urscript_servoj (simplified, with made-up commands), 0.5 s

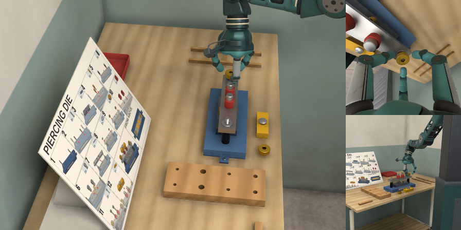R joints -7 43 42 24 -101 56, 575 82 917, 13 -13 -98, 66 -73 18, 46, tips 0 -32 152, 27 16 152, -27 15 152. Torso joints 806. Base. Camera -71 1180 1849, 46 -60 -66, -79 -62 0
servoj([-0.1179, 0.7538, 0.7246, 0.4270, -1.7710, 0.9779])
rq_move(176)
set_thumb([0.000, -0.032, 0.152])
set_index([0.027, 0.016, 0.152])
set_middle([-0.027, 0.015, 0.152])
set_torso([0.806])
set_base([0.000, 0.000, 0.0000])

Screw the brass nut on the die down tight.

servoj([-0.1768, 0.8519, 0.5237, -0.1056, -1.8843, -0.2031])
rq_move(174)
set_middle([-0.028, 0.016, 0.153])
set_base([0.000, 0.000, -0.0004])
